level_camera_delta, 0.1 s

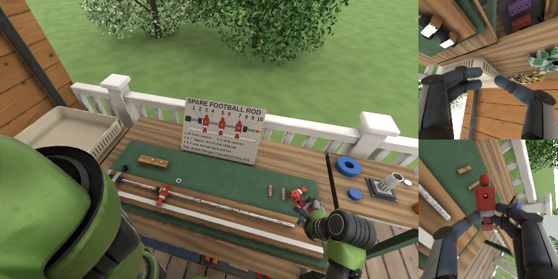R 358 672 287, 23 63 74, 52 -73 45, 19, tips 0 -21 144, 12 20 146, -12 9 147. L -548 652 353, -42 77 48, -75 0 -66, 18, tips 0 18 129, 12 -17 131, -12 -17 131. Base. Head 29 47. Camera 837, 0 73 68, 100 0 0

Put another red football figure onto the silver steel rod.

R530516466495544528485t500507498i500494498m500491496 L500500500500500500501t500500500i500500500m500501500 B500500500
